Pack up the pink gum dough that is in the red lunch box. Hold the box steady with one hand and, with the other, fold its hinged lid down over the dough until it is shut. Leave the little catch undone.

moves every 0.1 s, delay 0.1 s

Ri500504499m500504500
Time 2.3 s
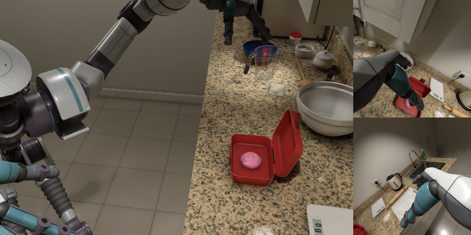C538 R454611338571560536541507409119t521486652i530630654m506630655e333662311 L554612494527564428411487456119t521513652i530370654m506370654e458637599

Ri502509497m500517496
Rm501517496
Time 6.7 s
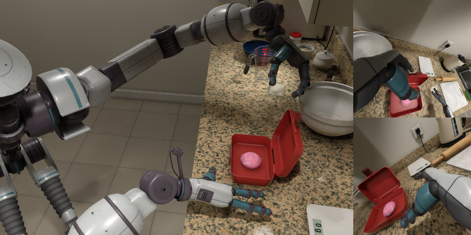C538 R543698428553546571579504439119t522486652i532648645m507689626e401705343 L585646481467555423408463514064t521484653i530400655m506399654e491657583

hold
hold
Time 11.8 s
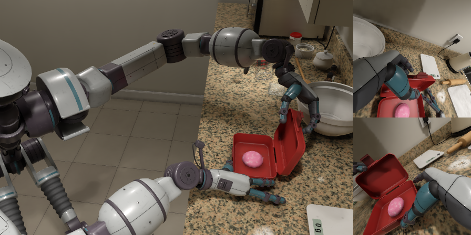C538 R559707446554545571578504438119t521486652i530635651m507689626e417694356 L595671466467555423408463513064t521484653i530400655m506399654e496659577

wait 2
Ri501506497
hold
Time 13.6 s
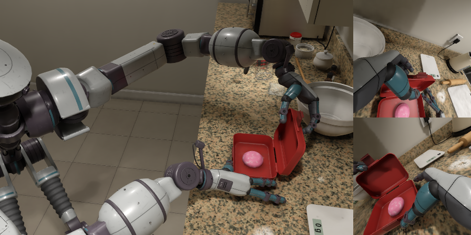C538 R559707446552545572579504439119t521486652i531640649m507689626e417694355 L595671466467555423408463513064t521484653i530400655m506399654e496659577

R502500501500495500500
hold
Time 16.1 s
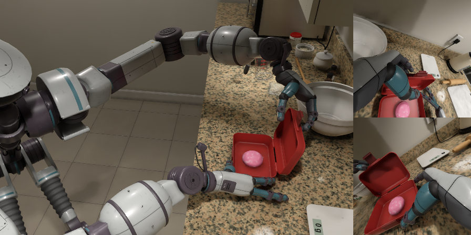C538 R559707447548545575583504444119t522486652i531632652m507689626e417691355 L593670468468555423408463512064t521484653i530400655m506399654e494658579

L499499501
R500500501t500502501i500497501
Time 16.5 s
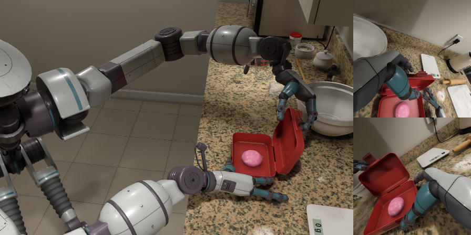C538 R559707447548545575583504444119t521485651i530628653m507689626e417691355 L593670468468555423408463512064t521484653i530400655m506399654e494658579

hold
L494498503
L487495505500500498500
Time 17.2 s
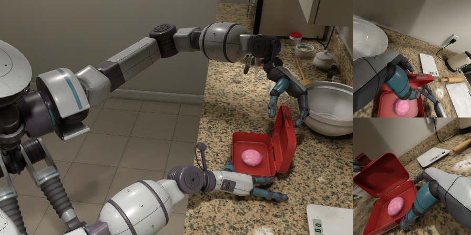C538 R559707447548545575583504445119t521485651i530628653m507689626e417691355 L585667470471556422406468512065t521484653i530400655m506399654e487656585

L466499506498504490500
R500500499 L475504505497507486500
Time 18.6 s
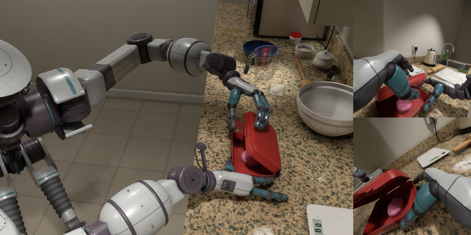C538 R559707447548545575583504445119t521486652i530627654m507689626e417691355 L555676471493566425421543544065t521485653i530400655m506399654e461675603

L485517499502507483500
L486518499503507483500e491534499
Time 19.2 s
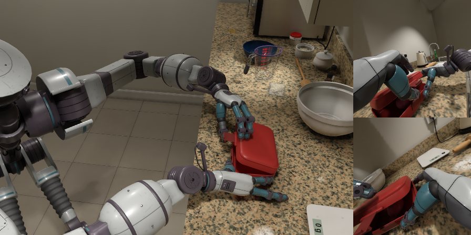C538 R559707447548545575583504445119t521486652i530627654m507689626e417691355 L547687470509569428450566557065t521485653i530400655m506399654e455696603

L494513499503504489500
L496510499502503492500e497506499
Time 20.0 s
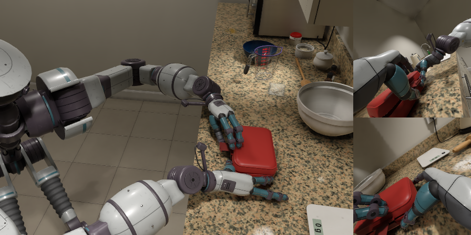C538 R559707447548545575583504445119t521486652i530627654m507689626e417690355 L544697469523569431473572564065t521485653i530400655m506399654e450703602

L500503500
L500501500
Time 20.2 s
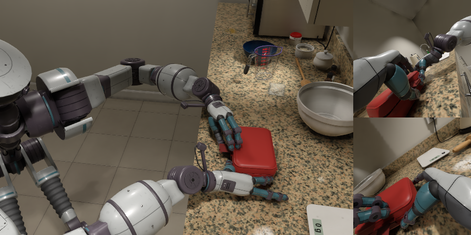C538 R559707447548545575583504445119t521486652i530627654m507689626e417691355 L544698469524569432476572565065t522485653i530400655m506399654e450703602

hold
hold
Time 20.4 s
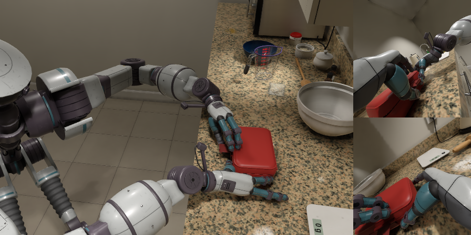C538 R559707447548545575583504445119t521486652i530627654m507689626e417691355 L544698469524569432476572565065t522485653i530400655m506399654e450703602

Rt500499500i501508497
Ri503506498
Ri503506498
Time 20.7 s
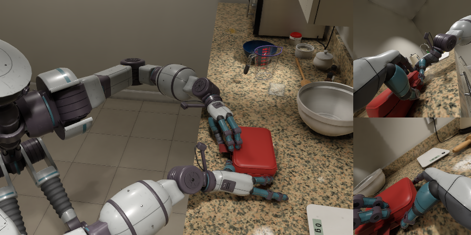C538 R559707447548545575583504445119t521486652i530628653m507689626e417691355 L544698469524569432476572565065t522485653i530400655m506399654e450703602

Rt500501500i502506497 Lt499500500
Ri500507497
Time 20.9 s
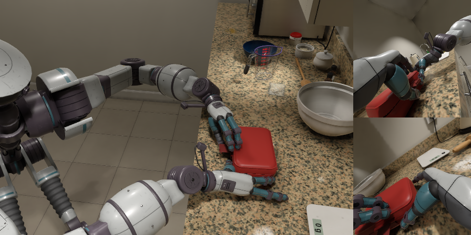C538 R559707447548545575583504445119t521485651i533633652m507689626e417691355 L544698469524569432476572565065t522485653i530400655m506399654e450703602

Ri500510496
Ri500510495
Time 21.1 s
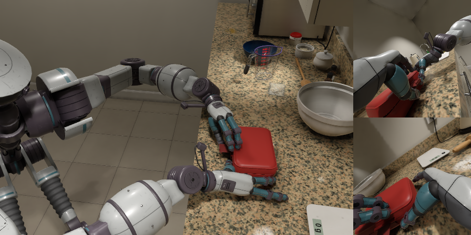C538 R559707447548545575583504445119t521486651i533637650m507689626e417691355 L544698469524569432476572565065t521485653i530400655m506399654e450703602

Ri500509495
Ri500508495
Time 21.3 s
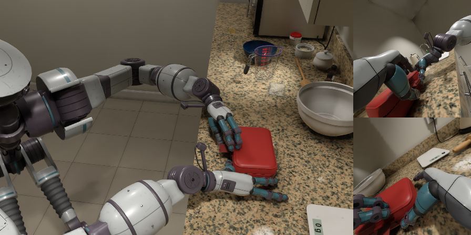C538 R559707447548545575583504445119t521486651i533644647m507689626e417691355 L544698469524569432476572565065t521485653i530400655m506399654e450703602

Ri500508495
Ri500505497
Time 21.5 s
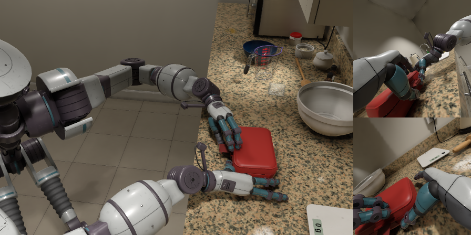C538 R559707447548545575583504445119t521486651i533649644m507689626e417691355 L544698469524569432476572565065t521485653i530400655m506399654e450703602

hold
hold
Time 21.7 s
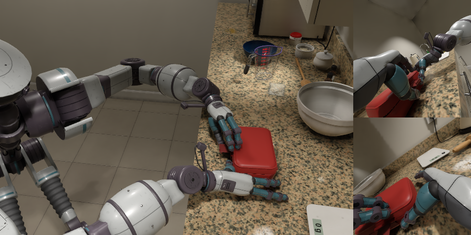C538 R559707447548545575583504445119t521486651i533654641m507689626e417691355 L544698469524569432476572565065t521485653i530400655m506399654e450703602

Ri500501500
hold
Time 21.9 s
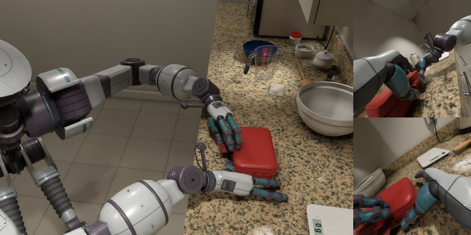C538 R559707447548545575583504445119t520486651i533654641m507689626e417691355 L544698469524569432476572565065t521485653i530400655m506399654e450703602

R501500499i500501499
hold
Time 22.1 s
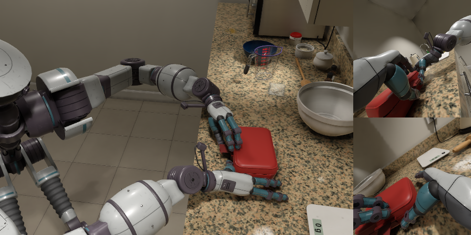C538 R559707447548545575583504445119t521486651i533655640m507689626e417691355 L544698469524569432476572565065t521485653i530400655m506399654e450703602

Ri500503498
Ri500504497
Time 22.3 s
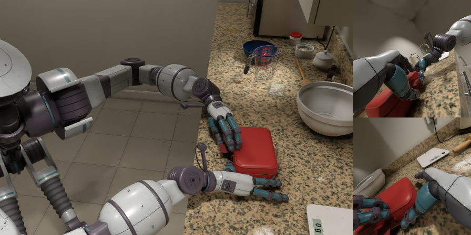C538 R559707447548545575583504445119t521486651i533653642m507689626e417690355 L544698469524569432476572565065t521485653i530400655m506399654e450703602

hold
R498500498 L499499502
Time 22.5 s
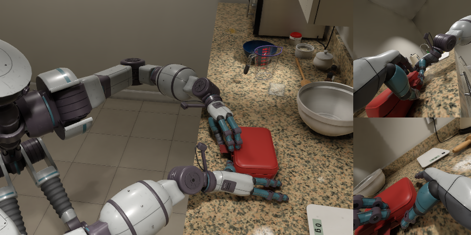C538 R559707447548545575583504445119t521486651i533656640m507689626e417690355 L544698469524569432476572565065t521485653i530400655m506399654e450703602

R494498495 L497498506
R489495488 L494495512
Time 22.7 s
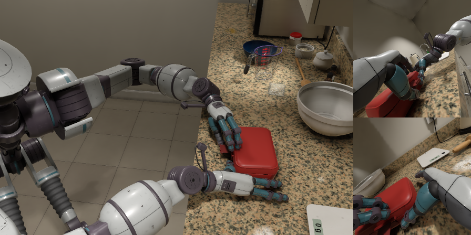C538 R559707447548545575583504445119t521486651i533657639m507689626e417691355 L544698469524569432476572565065t521485653i530400655m506399654e450703602

R485492482i500499501 L491490517
R482485478 L489479519
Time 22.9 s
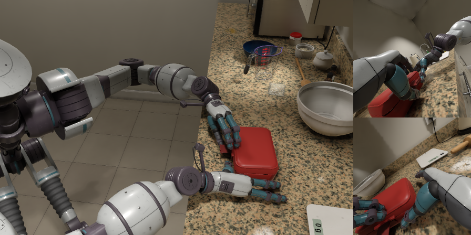C538 R557706444548545575583504444119t521486651i533657639m507689626e415690352 L542697471524569432476572565065t521485653i530400655m506399654e447704603

R480476477e482478477 L490466517
R479467478 L491458515
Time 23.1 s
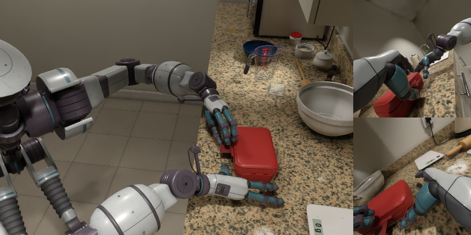C538 R553704440548545575583504444119t521486651i533656640m507689626e411689348 L540693476525569432476572565065t521485653i530400655m506399654e444704604

R480463480 L491456514
R483466483 L492461512
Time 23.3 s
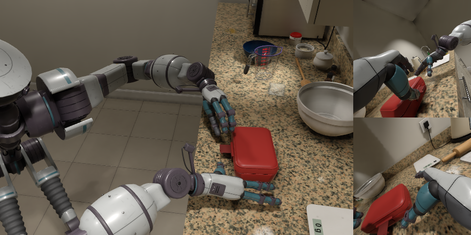C538 R549697435548545575583504444119t521486651i533656640m507689626e407683343 L538684479525569432476572565065t521485653i530400655m506399654e442701605

R486472487 L494469509
R492484491 L497481506
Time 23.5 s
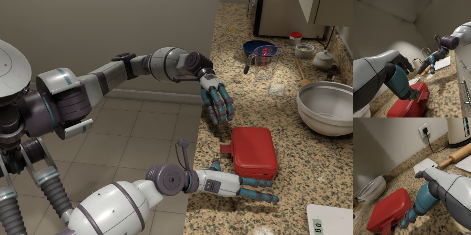C538 R545689431548545575583504444119t521486651i533656640m507689626e404678339 L536676482525569432476572565065t521485653i530400655m506399654e442698606

R497493496 L499492503
hold
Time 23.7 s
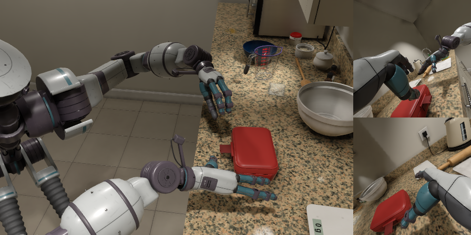C538 R543685429548545575583504444119t521486651i533656640m507689626e401675337 L535671483524569432476572565065t521485653i530400655m506399654e442697607

hold
hold
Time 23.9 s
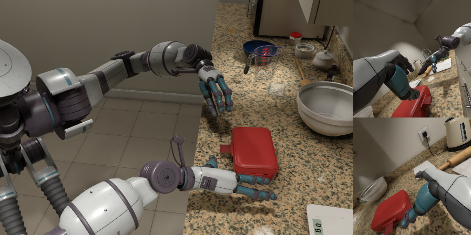C538 R543685429548545575583504445119t521486651i533656640m507689626e401674337 L535671483524569432476572565065t521485653i530400655m506399654e442697607

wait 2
L501501500
hold
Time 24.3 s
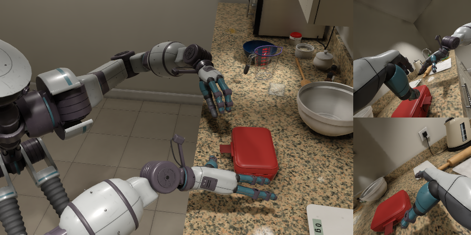C538 R543685429548545575583504445119t521486651i533656640m507689626e401674337 L535671483524569432476572565065t521485653i530400655m506399654e442697607

hold
hold
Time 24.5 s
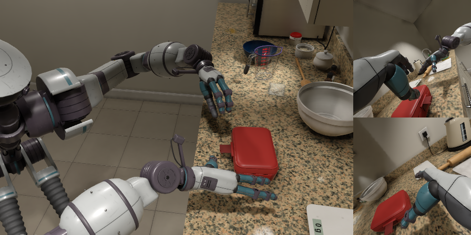C538 R543685429548545575583504445119t521486651i533656640m507689626e401674337 L536671483524569432476572565065t521485653i530400655m506399654e442697607

hold
hold
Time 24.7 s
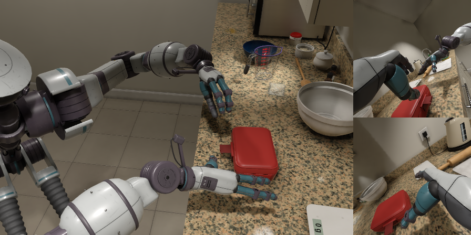C538 R543685429548545575583504445119t521486651i533656640m507689626e401674337 L536671483524569432476572565065t521485653i530400655m506399654e442697607

hold
hold
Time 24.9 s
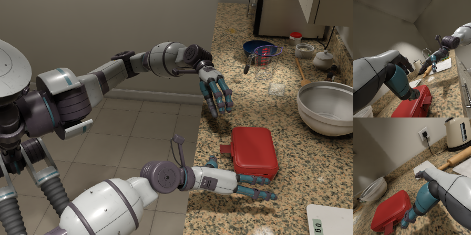C538 R543685429548545575583504445119t521486651i533656640m507689626e401674337 L536671483524569432476572565065t521485653i530400655m506399654e442697607

hold
hold
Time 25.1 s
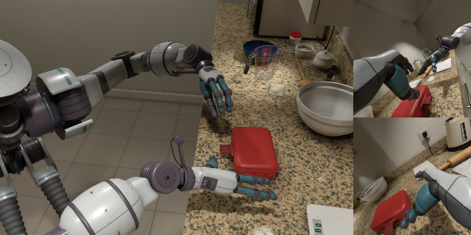C538 R543685429548545575583504445119t521486651i533656640m507689626e401674337 L536671483524569432476572565065t521485653i530400655m506399654e442697607

done
